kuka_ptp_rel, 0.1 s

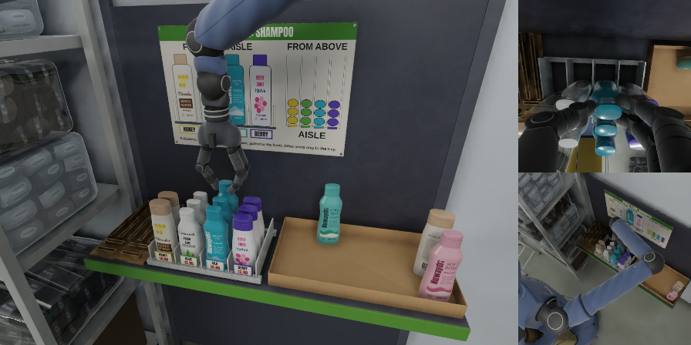R joints 103 28 -121 104 -65 6 -105, 744 -140 209, -1 -2 -100, -3 -100 3, 25, tips 0 -23 176, 15 25 178, -15 24 178. Torso joints 915. Base. Camera 59 -416 605, 87 23 -45, 24 -97 -2

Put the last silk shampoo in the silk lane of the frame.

PTP_REL {A1 -0.37, A2 0.00, A3 -0.12, A4 -0.01, A5 0.22, A6 -0.37, A7 -0.01}
GRIP(10.6)
